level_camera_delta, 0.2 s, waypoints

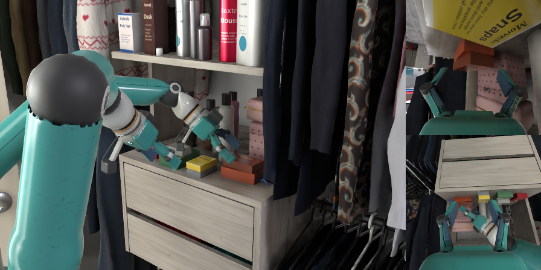R -93 345 896, 43 74 51, -77 0 64, 66. L 85 390 1050, 73 67 -15, 20 0 98, 96. Camera 453, 0 31 95, 100 1 0

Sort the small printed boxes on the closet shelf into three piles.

R501500500 L517513496501501503492
